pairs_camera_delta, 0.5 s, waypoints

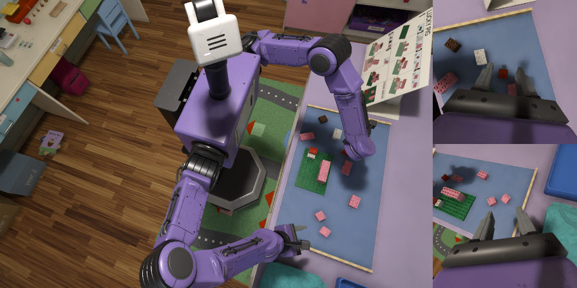R 309 328 816, 79 12 60, 14 92 -38, 48. L 581 -5 961, 47 -7 88, 70 63 -33, 48. Base. Camera 1077, -13 -37 -92

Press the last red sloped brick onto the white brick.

R: position x=-27 y=+51 z=+5 rotation rx=+0.6 ry=+2.8 rz=+9.3 | L: position x=+9 y=+25 z=+56 rotation rx=-0.8 ry=+0.0 rz=-2.6 | base forward=+0 left=+0 turn_left=+0.0
